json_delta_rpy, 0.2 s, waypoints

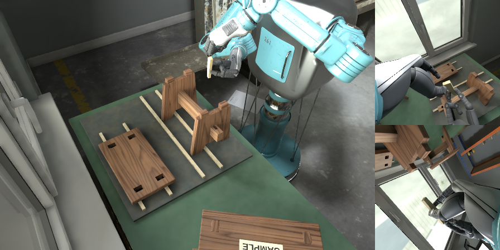R 522 70 359, 97 -15 18, 18 97 -15, 6, tips 15 30 125, 16 57 126, 7 44 67. L 537 91 449, -6 -40 -92, -100 1 6, 16, tips 16 -25 124, 15 -68 125, 6 -43 74. Base. Camera 1055 752 986, -37 -58 -73, -85 53 0

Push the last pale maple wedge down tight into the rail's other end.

{"right": {"position": {"x": 0.2, "y": -0.8, "z": 0.1}, "rotation": {"roll": 0.1, "pitch": 0.0, "yaw": 0.0}, "grip": 0.00, "thumb": {"thumb_x": 0.5, "thumb_y": 7.3, "thumb_z": -2.1}, "index": {"index_x": 0.8, "index_y": -7.4, "index_z": -2.9}, "middle": {"middle_x": 0.0, "middle_y": 0.5, "middle_z": -0.2}}, "left": {"position": {"x": 0.2, "y": -0.8, "z": 0.1}, "grip": 0.17, "thumb": {"thumb_x": 0.0, "thumb_y": 0.5, "thumb_z": 0.5}, "index": {"index_x": -0.1, "index_y": 0.2, "index_z": 0.0}, "middle": {"middle_x": -0.1, "middle_y": 0.0, "middle_z": -0.1}}, "base": {"forward": 0.9, "left": -1.7, "turn_left": 0.1}}
